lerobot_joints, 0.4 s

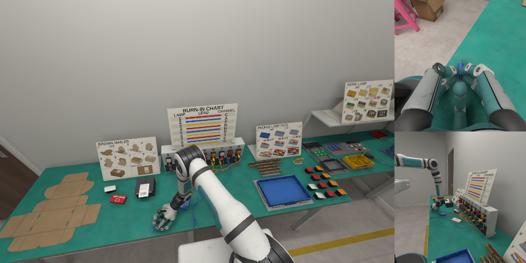R joints -24 76 97 -100 -53 153, 372 355 15, -37 69 -62, 75 -16 -64, 20, tips 0 -17 146, 15 -5 147, 10 12 146, 12 -17 93, -15 -6 146. Torso joints 834. Base. Camera 27 176 1009, 76 -12 -64, -16 -99 0
{"j1.pos": -24.0, "j2.pos": 76.2, "j3.pos": 96.6, "j4.pos": -99.6, "j5.pos": -52.9, "j6.pos": 152.7, "grip.pos": 12, "thumb_x.pos": 0.0, "thumb_y.pos": -16.7, "thumb_z.pos": 146.5, "index_x.pos": 15.5, "index_y.pos": -5.3, "index_z.pos": 146.7, "middle_x.pos": 10.3, "middle_y.pos": 12.0, "middle_z.pos": 146.3, "ring_x.pos": 12.2, "ring_y.pos": -16.9, "ring_z.pos": 93.1, "little_x.pos": -14.6, "little_y.pos": -5.9, "little_z.pos": 146.0, "t1.pos": 833.6, "forward.pos": 0.0, "left.pos": 0.0, "turn_left.pos": 0.0}

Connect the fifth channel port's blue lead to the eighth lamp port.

{"j1.pos": -24.0, "j2.pos": 76.6, "j3.pos": 96.2, "j4.pos": -99.4, "j5.pos": -52.7, "j6.pos": 152.7, "grip.pos": 10, "thumb_x.pos": 0.0, "thumb_y.pos": -16.6, "thumb_z.pos": 146.5, "index_x.pos": 14.9, "index_y.pos": -5.2, "index_z.pos": 146.7, "middle_x.pos": 1.8, "middle_y.pos": 7.8, "middle_z.pos": 144.9, "ring_x.pos": 12.7, "ring_y.pos": -17.4, "ring_z.pos": 93.4, "little_x.pos": -8.4, "little_y.pos": 1.0, "little_z.pos": 145.0, "t1.pos": 833.5, "forward.pos": 0.0, "left.pos": 0.0, "turn_left.pos": 0.0}
